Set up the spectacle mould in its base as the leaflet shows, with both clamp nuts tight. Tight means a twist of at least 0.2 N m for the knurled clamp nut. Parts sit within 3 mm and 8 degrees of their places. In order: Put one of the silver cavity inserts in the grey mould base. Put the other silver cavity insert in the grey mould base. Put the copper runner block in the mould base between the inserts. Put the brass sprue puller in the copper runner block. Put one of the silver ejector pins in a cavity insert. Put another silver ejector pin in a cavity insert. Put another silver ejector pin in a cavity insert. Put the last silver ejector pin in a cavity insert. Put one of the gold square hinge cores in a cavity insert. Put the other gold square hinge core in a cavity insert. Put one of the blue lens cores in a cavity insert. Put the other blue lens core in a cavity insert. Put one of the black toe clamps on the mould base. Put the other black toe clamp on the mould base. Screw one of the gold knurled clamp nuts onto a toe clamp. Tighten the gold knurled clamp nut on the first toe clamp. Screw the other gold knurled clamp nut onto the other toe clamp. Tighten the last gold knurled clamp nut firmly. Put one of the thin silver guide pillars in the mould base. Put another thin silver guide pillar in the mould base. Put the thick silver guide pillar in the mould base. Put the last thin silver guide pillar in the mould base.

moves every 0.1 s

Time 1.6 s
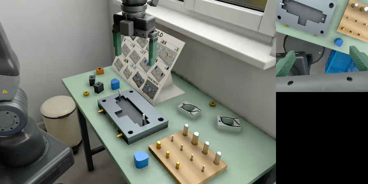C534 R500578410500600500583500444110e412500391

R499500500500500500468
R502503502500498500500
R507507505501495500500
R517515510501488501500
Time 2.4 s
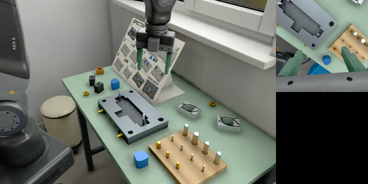C534 R517594419496600504598505481078e431503399

R537536522504474500500
R537535522504474500500
R538535522504473500500
R538535522505473500500
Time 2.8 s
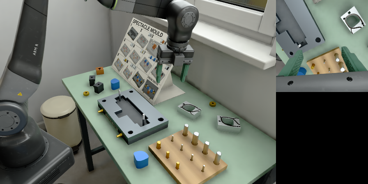C534 R533609429493599507598506520078e452512407

R537536522505474500500
R537535521505474499500
R537535522506474499500
R534537520506476499500
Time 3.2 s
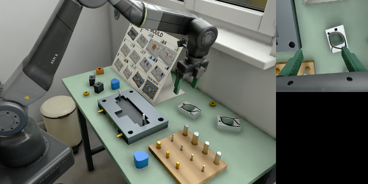C534 R550625438489599511583503556078e471526415

R528539517504480498500
R517534512503487498500
R506526507
R500515502501499499500
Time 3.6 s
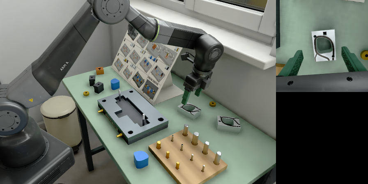C534 R556638442488598513573500568078e481538419

R498506500
hold
hold
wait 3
R498498500
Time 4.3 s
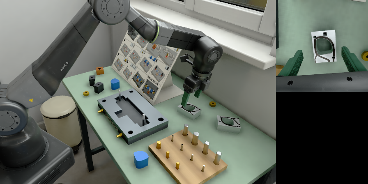C534 R556639442488598513573500568078e481538419

hold
hold
hold
R500505500
R502513501
